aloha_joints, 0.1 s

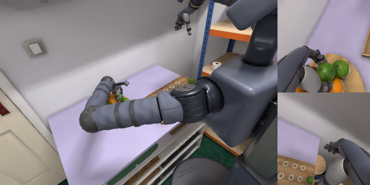R joints 118 27 -76 99 -96 101 -109, 500 -60 453, 0 0 -100, 100 0 0, 96, tips 15 -12 123, 21 106 124, 4 106 125, -13 107 122, -28 104 102. L joints 67 68 -78 92 83 -45 -2, 579 363 87, 0 0 -100, -91 43 0, 43, tips 14 -18 124, 24 -76 125, 6 -76 125, -10 -43 56, -22 -41 51. Torso joints 661. Base. Camera -197 464 706, 75 -23 -62, -38 -92 -11
[1.177, 1.189, -1.357, 1.602, 1.446, -0.778, -0.042, 0.45, 0.014, -0.018, 0.124, 0.024, -0.076, 0.125, 0.006, -0.076, 0.125, -0.010, -0.043, 0.056, -0.022, -0.041, 0.051, 2.062, 0.464, -1.320, 1.725, -1.681, 1.770, -1.909, 1.00, 0.015, -0.012, 0.123, 0.021, 0.106, 0.124, 0.004, 0.106, 0.125, -0.013, 0.107, 0.122, -0.028, 0.104, 0.102, 0.661, 0.000, 0.000, 0.000]

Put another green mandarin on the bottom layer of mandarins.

[1.175, 1.189, -1.358, 1.602, 1.445, -0.775, -0.042, 0.49, 0.014, -0.016, 0.124, 0.024, -0.079, 0.125, 0.006, -0.079, 0.125, -0.010, -0.043, 0.056, -0.021, -0.041, 0.051, 2.062, 0.464, -1.320, 1.726, -1.681, 1.770, -1.908, 1.00, 0.015, -0.012, 0.123, 0.021, 0.106, 0.124, 0.004, 0.106, 0.125, -0.013, 0.107, 0.122, -0.028, 0.104, 0.102, 0.661, 0.000, 0.000, 0.000]
